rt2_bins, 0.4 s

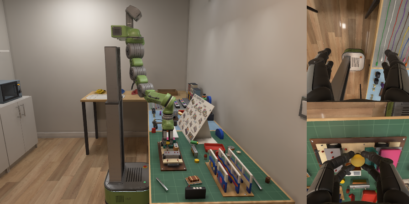R 290 -645 886, 0 0 -100, -1 100 0, 14, tips 19 -15 146, 18 15 145, -18 16 146, -18 -16 146. L 68 547 1006, 0 0 -100, 100 1 0, 126, tips 18 74 147, 18 -74 147, -18 -74 147, -18 74 147. Base. Camera 174 -1763 1407, 3 97 -24, 100 -3 0

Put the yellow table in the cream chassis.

0 130 127 122 128 128 128 255 127 127 129 128 129 129 128 128 128 129 127 128 128 128 128 128 128 128 0 128 128 128 128 128 128 128 128 128 128 128 128 128 128 128
